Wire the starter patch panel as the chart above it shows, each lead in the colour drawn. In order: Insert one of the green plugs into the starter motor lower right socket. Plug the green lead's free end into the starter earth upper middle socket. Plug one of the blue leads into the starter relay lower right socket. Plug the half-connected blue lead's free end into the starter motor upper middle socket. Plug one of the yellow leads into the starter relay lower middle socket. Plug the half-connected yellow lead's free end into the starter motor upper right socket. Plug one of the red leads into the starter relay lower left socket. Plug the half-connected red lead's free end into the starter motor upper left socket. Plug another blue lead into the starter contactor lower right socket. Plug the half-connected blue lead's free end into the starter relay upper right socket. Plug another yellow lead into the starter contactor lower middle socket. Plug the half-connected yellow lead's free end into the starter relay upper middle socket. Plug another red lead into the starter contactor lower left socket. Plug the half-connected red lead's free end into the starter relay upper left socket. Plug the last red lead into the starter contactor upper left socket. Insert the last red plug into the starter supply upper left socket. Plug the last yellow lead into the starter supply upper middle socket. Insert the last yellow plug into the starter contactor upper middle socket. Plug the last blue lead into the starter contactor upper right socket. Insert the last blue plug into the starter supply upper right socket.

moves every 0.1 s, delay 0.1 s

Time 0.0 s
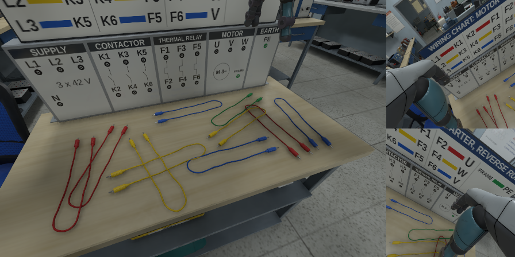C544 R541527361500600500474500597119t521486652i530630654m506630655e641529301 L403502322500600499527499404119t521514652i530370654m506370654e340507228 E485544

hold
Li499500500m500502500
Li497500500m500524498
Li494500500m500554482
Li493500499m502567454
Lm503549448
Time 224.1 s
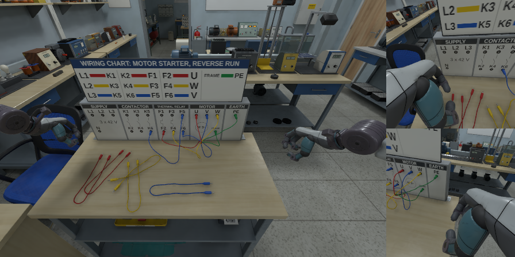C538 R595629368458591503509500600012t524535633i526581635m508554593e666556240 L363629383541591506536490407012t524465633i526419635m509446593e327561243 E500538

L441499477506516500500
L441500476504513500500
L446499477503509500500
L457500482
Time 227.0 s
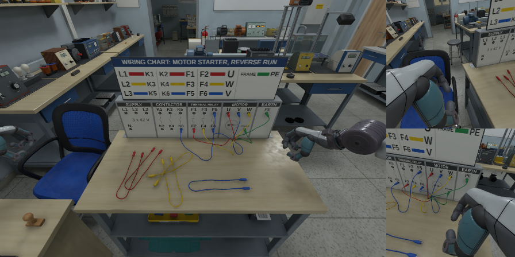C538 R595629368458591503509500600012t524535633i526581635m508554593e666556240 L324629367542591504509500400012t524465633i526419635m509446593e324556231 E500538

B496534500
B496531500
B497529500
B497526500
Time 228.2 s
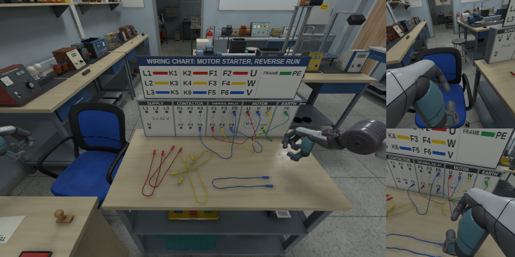C538 R595629368458591503509500600012t524535633i526581635m508554593e667556240 L325629367542591504509500400012t524465633i526419635m509446593e325556231 E500538

hold
hold
hold
hold
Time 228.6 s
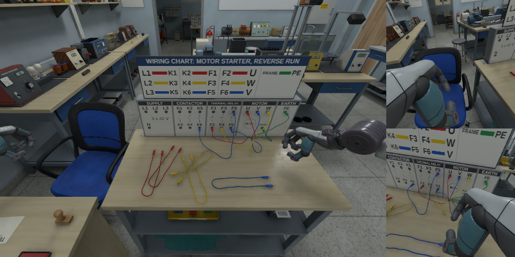C538 R595629368458591503509500600012t524535633i526581635m508554593e666556240 L324629367542591504509500400012t524465633i526419635m509446593e324556231 E500538

hold
hold
R489504501 L511500500
R476508501500499500500 L524500500
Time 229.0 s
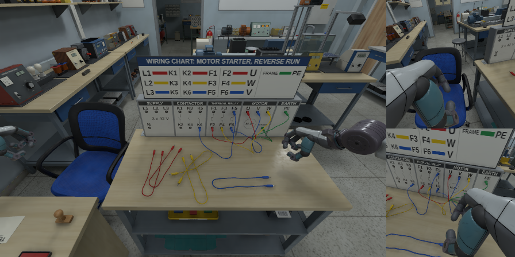C538 R594629368458591503509500600012t524535633i526581635m508554593e666557240 L325629367542591504509500400012t524465633i526419635m509446593e324556230 E500538

R460513502500497499500 L539501500
R449516504500494499500 L551501501
R442519505500490499500 L559501501
R440520505500487498500e485516540 L562500502
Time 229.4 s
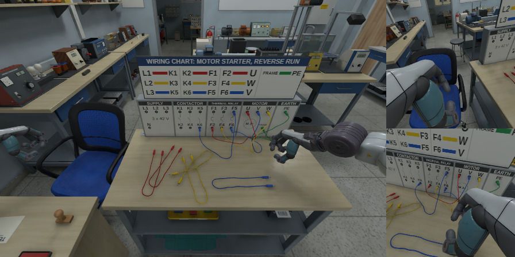C538 R577635369459591500502501600012t524535633i526581635m508554593e662563252 L343629367541591504509500400012t524465633i526419635m509446593e324554229 E500538

R440519504501486498500e482515542 L562499501
R440518504501485498500 L562500501
R440520503500484498500 L562501500500501499500
R440519504501484498500 L562500501
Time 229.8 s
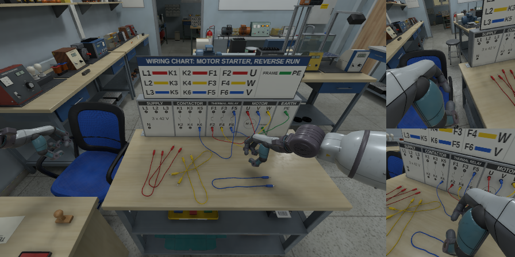C538 R551643370462592492481501598012t524535633i526581635m508554593e653570270 L369629367541591504509500400012t524465633i526419635m509446593e324556231 E500538

R440519505501484498500 L556500501
R440519505501484498500e468515543 L548501501
R440519504501485498500e465513543 L536500500
R440519504502485499500e462513541 L525500500
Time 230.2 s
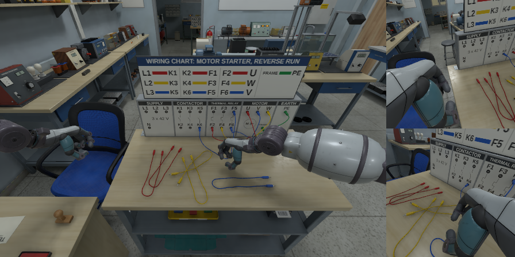C538 R526652372468594485458501591012t524535633i526581635m508554593e640577289 L391629368542591504509500400012t524465633i526419635m509446593e325561236 E500538

R439519504502484499500 L512500500
R440519503502485498500 L503500500
R441523503502486498500
R445527502502488499500
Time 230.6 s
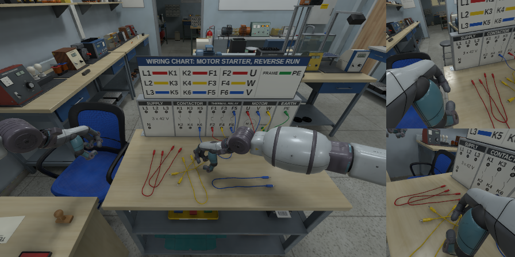C538 R501660373475595480439500579012t524535633i526581635m508554593e621583305 L396629368542591504509500400012t524465633i526419635m509446593e326562237 E500538

R455533500501492500500
R469536499501495500500
R484533498
R494524498
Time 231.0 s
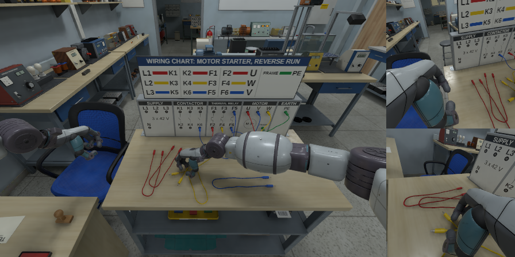C538 R484674373478595478430500571012t524535633i526581635m508554593e608592311 L396629368542591503509500400012t524465633i526419635m509446593e326561237 E500538

R499513498
R500505499
L500500500
hold
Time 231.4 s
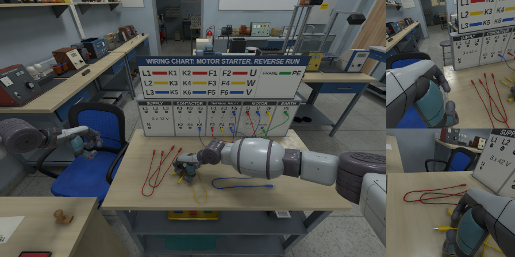C538 R483679373478595479430500572012t524535633i526581635m508554593e607594310 L396629368542591504509500400012t524465633i526419635m509446593e326561237 E500538

hold
R498500495
R495501490e500498501
R493502486
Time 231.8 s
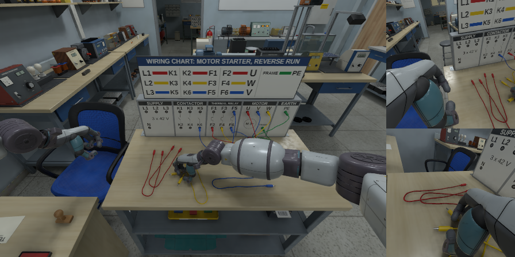C538 R482679372478595479431500572012t524535633i526581635m508554593e607594310 L396629368542591504509500400012t524465633i526419635m509446593e326562237 E500538

R492502485500499500500
R493505486
R494507488
R498510496
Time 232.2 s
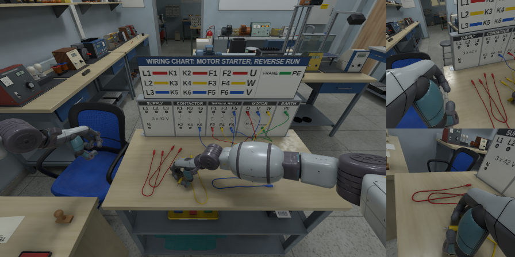C538 R479681366478595479430500571012t524535633i526581635m508554593e607596310 L396629368542591504509500400012t524465633i526419635m509446593e326562237 E500538

R502510505
R505507512
R506503514
R506501513
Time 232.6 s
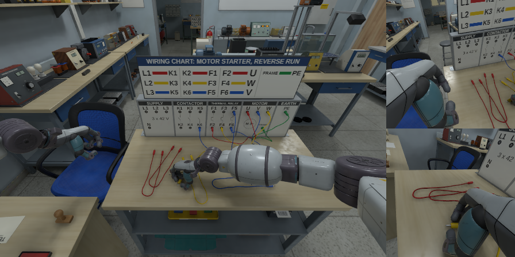C538 R480684368478595478430500571012t524535633i526581635m508554593e605596310 L396629368542591504509500400012t524465633i526419635m509446593e326562237 E500538

R504501509
hold
hold
R500501500
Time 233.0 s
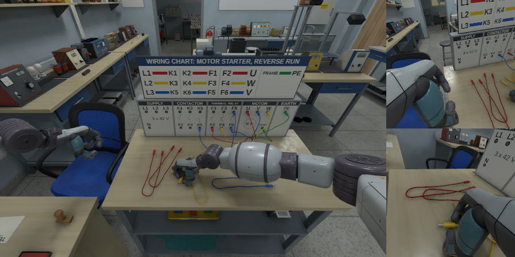C538 R482684371478595478430500571012t524535633i526581635m508554593e605596311 L396629368542591504509500400012t524465633i526419635m509446593e326562237 E500538

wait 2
R500502500
R500504500t499501501
R500505500
R500500500
hold
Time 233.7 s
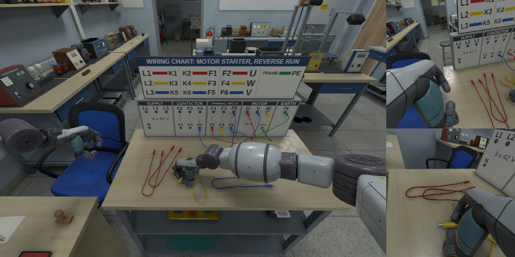C538 R482684372478595478430500571011t524536633i526581635m508554593e605596311 L396629368542591504509500400012t524465633i526419635m509446593e326562238 E500538

hold
Rt499499501
hold
hold
R500502500
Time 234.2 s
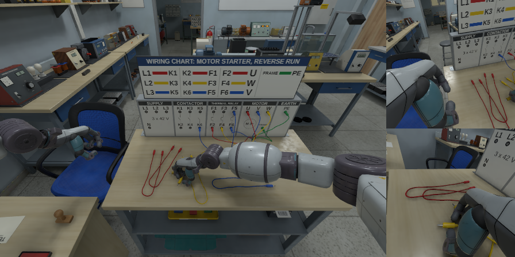C538 R482684371478595478430500571011t524536634i526581635m508554593e605596311 L396629368542591504509500400012t524465633i526419635m509446593e326562237 E500538

hold
R500503500
Rt499498500
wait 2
Rt500500501i500498500
Rt500504501i501495500
hold
Ri501495500
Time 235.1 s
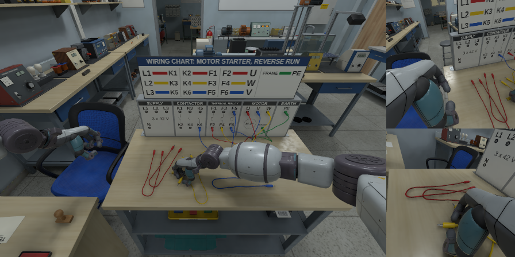C538 R482684372478595478430500571009t524537633i526578635m508554593e605596311 L396629368542591504509500400012t524465633i526419635m509446593e326562238 E500538

Ri500495500
Rt499502500i500495500
Rt499502500i500495500
Rt500503500i501495500
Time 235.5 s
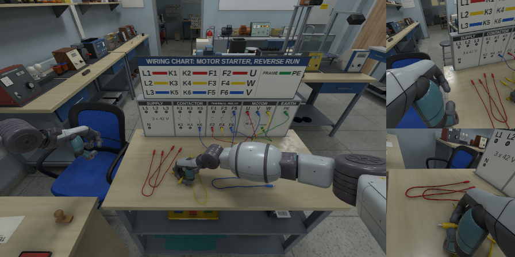C538 R482684372478595478430500571004t525539633i527573635m508554593e605596311 L396629368542591504509500400012t524465633i526419635m509446593e326562238 E500538

Rt500503501i500499500
Rt500504498i501495497m500500498
Rt501511495i502490493m501500496
Rt501515492i503485490
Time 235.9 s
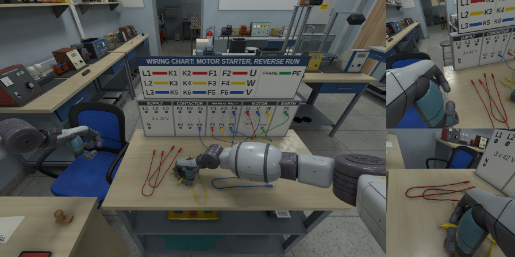C538 R482684372478595478430500571001t525541633i527571636m508554593e605596311 L396629368542591504509500400012t524465633i526419635m509446593e326562238 E500538

Ri502486492m500500496
Rt501516493i502486493m500500496
Rm500500496
Rm500500496
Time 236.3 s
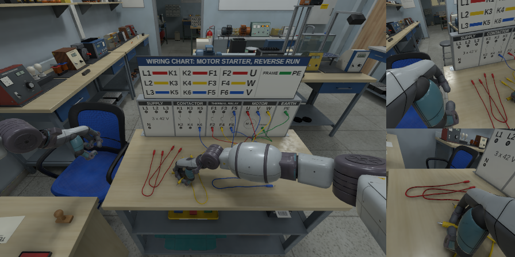C538 R482684372478595478430500571000t525543632i532568634m509554587e605596311 L396629368542591504509500400012t524465633i526419635m509446593e326561237 E500538

Rm500500496
hold
Rt505515492m500500496
hold
